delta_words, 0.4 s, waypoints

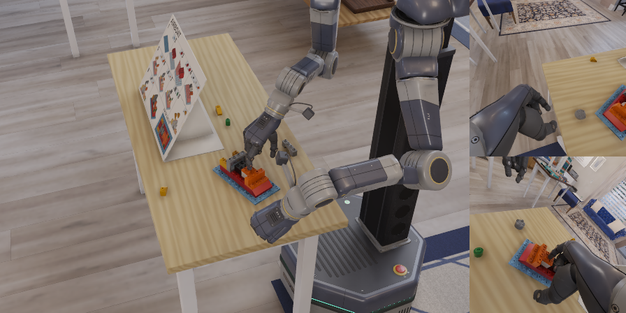R 53 1048 1188, -2 100 -3, -77 -3 -63, 49, tips 15 3 124, 15 90 125, 6 44 75, -10 40 66, -21 39 60. L 59 998 905, 7 82 56, 89 -31 34, 12, tips 15 -28 124, 15 -66 125, 6 -43 74, -10 -40 66, -21 -39 60. Base. Camera 1111, -1 66 75, 100 2 0

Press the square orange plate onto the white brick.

R up 6 away 2 tipaway 2 tipright 1 open 1t500500501i501501500m500500500r500500500l500500501 L left 1 near 1 tipaway 0 open 1t500500500i500500500m500500500r500500500l500500499 B500500500
